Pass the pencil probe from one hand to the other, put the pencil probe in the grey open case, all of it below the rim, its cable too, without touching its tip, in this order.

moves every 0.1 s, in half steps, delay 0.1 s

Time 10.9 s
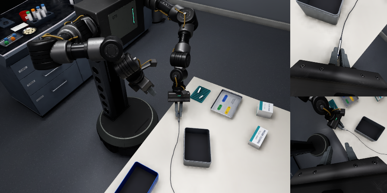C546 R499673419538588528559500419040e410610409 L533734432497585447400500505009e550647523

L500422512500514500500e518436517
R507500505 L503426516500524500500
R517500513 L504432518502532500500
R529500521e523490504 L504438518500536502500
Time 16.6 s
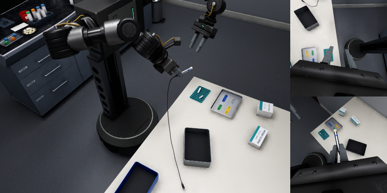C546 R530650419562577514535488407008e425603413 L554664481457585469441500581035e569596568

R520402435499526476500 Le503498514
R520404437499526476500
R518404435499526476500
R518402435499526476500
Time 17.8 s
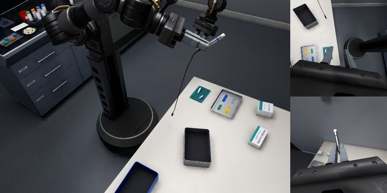C546 R541590379588536470473486405008e427593419 L555664483457585469441500581035e570595571

R526470458500530471500
R528490466501528473500e515516495
R529500470499528474500
R527502474499528474500
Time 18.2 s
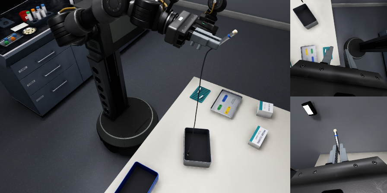C546 R546584370585520452452494413008e431594419 L555664483457585469441500581035e570595571

R526502476499526474500 L500500502
R521502482500522478500
R515502485499516484500
R509500492500510490500
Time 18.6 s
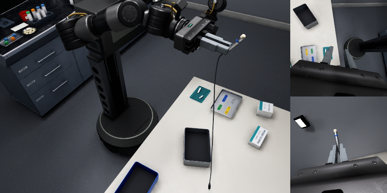C546 R551585366578506437437503422008e436598418 L555664483457585469441500581035e570595571

R501500496
hold
hold
hold
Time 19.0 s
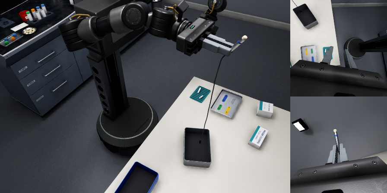C546 R552585365576504435435505424008e438599418 L555664483457585469441500581035e570596571

hold
hold
hold
hold
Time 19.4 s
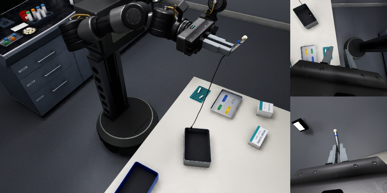C546 R552585365576504435435505424008e438599418 L555664483457585469441500581035e570596571

hold
hold
hold
hold
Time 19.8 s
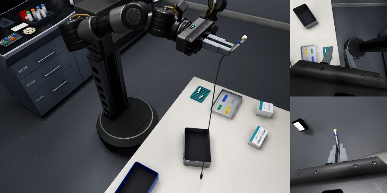C546 R552585365576504435435505424008e438599418 L555664483457585469441500581035e570596571

hold
hold
hold
hold
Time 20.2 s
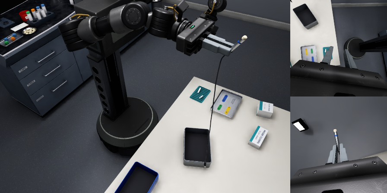C546 R552585365576504435435505424008e438599418 L555664483457585469441500581035e570596571

hold
hold
hold
hold
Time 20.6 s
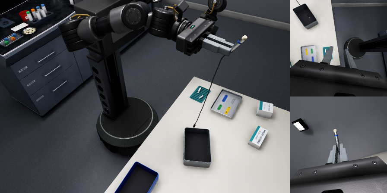C546 R552585365576504435435505424008e438599418 L555664483457585469441500581035e570596571

hold
hold
hold
hold
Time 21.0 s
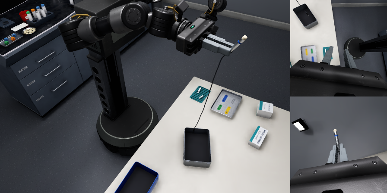C546 R552585365576504435435505424008e438599418 L555664483457585469441500581035e570596571

hold
hold
hold
hold
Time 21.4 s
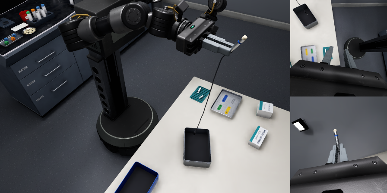C546 R552585365576504435435505424008e438599418 L555664483457585469441500581035e570596571

hold
hold
hold
hold
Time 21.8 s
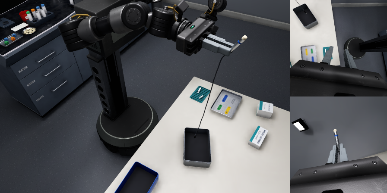C546 R552585365576504435435505424008e438599418 L555664483457585469441500581035e570596571

hold
hold
hold
hold
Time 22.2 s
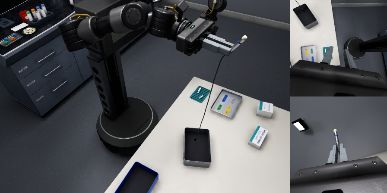C546 R552585365576504435435505424008e438599418 L555664483457585469441500581035e570596571

hold
hold
hold
hold
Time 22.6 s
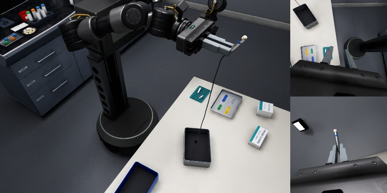C546 R552585365576504435435505424008e438599418 L555664483457585469441500581035e570596571

hold
hold
hold
hold
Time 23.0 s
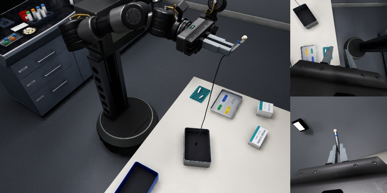C546 R552585365576504435435505424008e438599418 L555664483457585469441500581035e570596571

hold
hold
hold
hold
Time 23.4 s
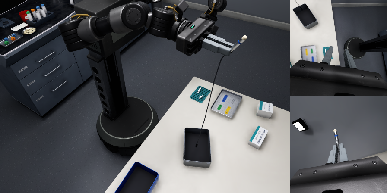C546 R552585365576504435435505424008e438599418 L555664483457585469441500581035e570596571

hold
hold
hold
hold
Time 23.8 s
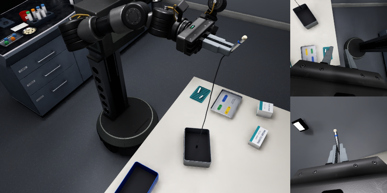C546 R552585365576504435435505424008e438599418 L555664483457585469441500581035e570596571

hold
hold
hold
hold
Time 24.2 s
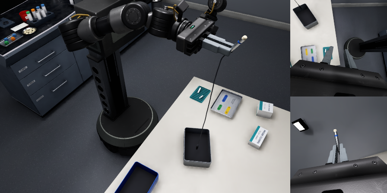C546 R552585365576504435435505424008e438599418 L555664483457585469441500581035e570596571

hold
hold
hold
hold
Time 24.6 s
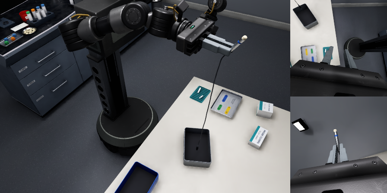C546 R552585365576504435435505424008e438599418 L555664483457585469441500581035e570596571

hold
hold
hold
hold
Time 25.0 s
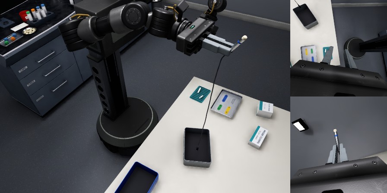C546 R552585365576504435435505424008e438599418 L555664483457585469441500581035e570596571

hold
hold
hold
hold
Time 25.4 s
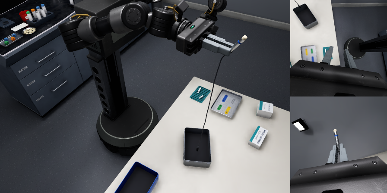C546 R552585365576504435435505424008e438599418 L555664483457585469441500581035e570596571

hold
hold
hold
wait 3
R476510493502502498500
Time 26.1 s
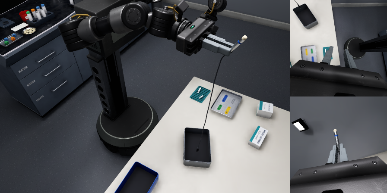C546 R552585365576504435435505424008e438599418 L555664483457585469441500581035e570596571

R448522486504504497500
R422536485505504495500
R413544491507506495500
R418554508509506492500
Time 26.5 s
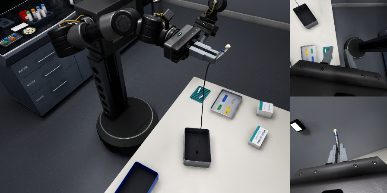C546 R541591363574503433433508426008e429602414 L555664483457585469441500581035e570596571

R433560532511508492500e433524483
R461562559511508492500
R487558576511508494500
R507558584509506494500
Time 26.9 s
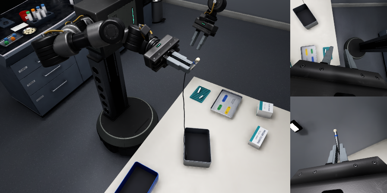C546 R528603370571504430430518431008e415608410 L555664483457585469441500581035e570596571

R519558584509506494500
R526566576509506494500
R529574565509508494500e576498511
R530586549511508494500e580510511
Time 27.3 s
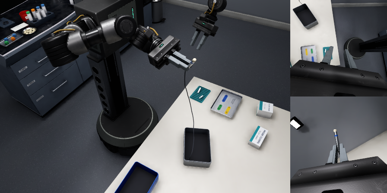C546 R532615387568505427429525435008e423608411 L555664483457585469441500581035e570596571

R533592534511508494500e577524509
R534598516509508494500e566540503
R535598501509508492500e559550500
R540596494511508492500e553552502
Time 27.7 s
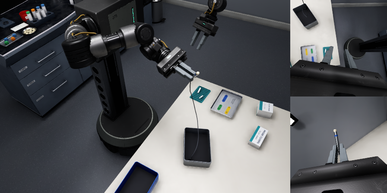C546 R538634392564507424426533441008e438613412 L555664484457585469441500581035e570596571

R547590493511508492500e556548507
R554584493512508489500
R558580494514510487500
R562574492514510487500
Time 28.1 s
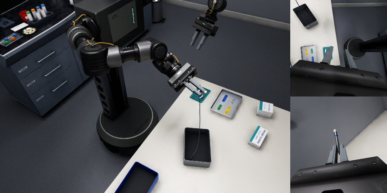C546 R548653391560509420426543449008e450623413 L555664483457585469441500581035e570596571

R566568491514510489500
R567566489516510489500
R566566485516512487500
R553570467514510489500
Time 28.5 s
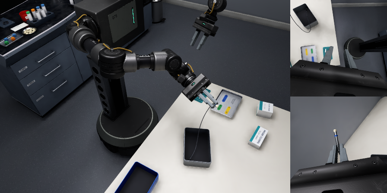C546 R562667388554513417426555461008e463632419 L555664483457585469441500581035e570596571

R533570449511506492500
R504564430
R478556419498498500500
R456542413493494505500e473494479
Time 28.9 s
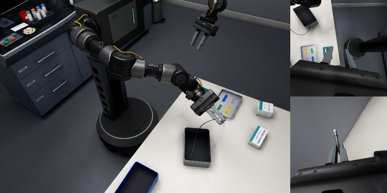C546 R567682377551515415427560467008e471640424 L555664483457585469441500581035e570596571

R446532415491492508500e462492471
R443526422496492513500e448496465
R440528424499492516500e436512458
R438526427502492518500e428520457
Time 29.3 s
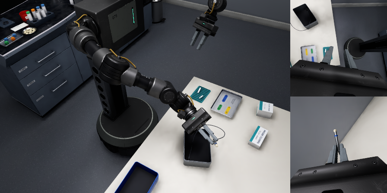C546 R557689360554516417425554461008e464639419 L555664483457585469441500581035e570596571

R435528429504494520500e425526462
R433526432508496519500e436516468
R432526436509496516500
R431530442511498516500
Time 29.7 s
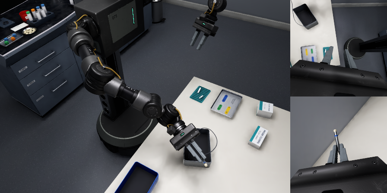C546 R543695345554526420420545460008e449643411 L555664483457585469441500581035e570596571

R428534445515502515500
R423536450519506515500
R418538455521510512500
R416538466525514511500
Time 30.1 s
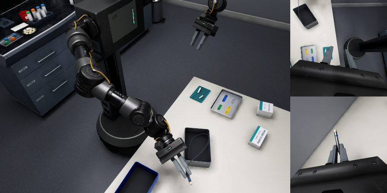C546 R528702334549541423415540467008e440644407 L555664483457585469441500581035e570596571

R418540480527518511500e478490494
R436540509525516513500e489488496
R457542539522512516500
R493534569515504515500
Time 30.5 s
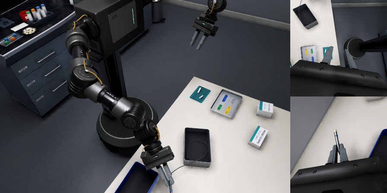C546 R513711332537557427409537483008e435642406 L555664483457585469441500581035e570596571

R529518584507494513500
R553510591500488510500
R561504590496484509500
R562502587495484507500e543492512
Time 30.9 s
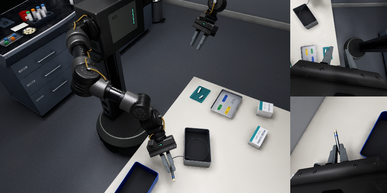C546 R518715349535563431407530480008e437641406 L555664483457585469441500581035e570596571

R562502584495484507500e546490517
R564502583495482507500e551492518
R564504583495482507500
R564504583495482507500
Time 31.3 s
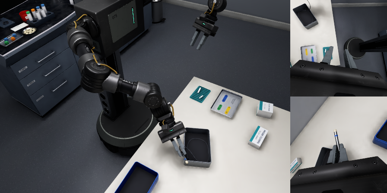C546 R531715367540563433409524468008e447640410 L555664483457585469441500581035e570595571

R561508582498484509500
R558510576500484510500
R552516567503486514500
R538530549508490519500
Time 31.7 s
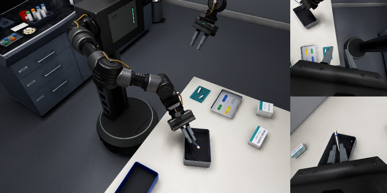C546 R544717383544565437412518457008e458640415 L555664483457585469441500581035e570595571

R525544532515492522500e549512531
R513552516519496523500e547516529
R503550504519498525500
R500546502519500523500
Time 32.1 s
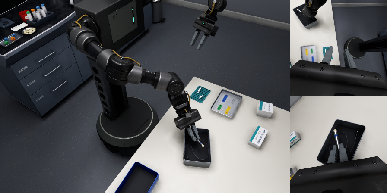C546 R549726389535577447412509454008e468643421 L555664483457585469441500581035e570596571

R498540500516500521500
R498536502514500518500
R498528500511500514500
R500524502508500509500
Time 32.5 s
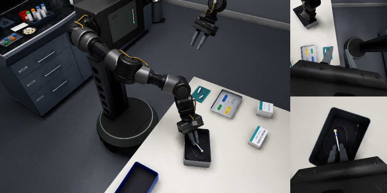C546 R548735389523587456411501454008e476648428 L555664483457585469441500581035e570596571

R500518500
hold
R498504498
hold
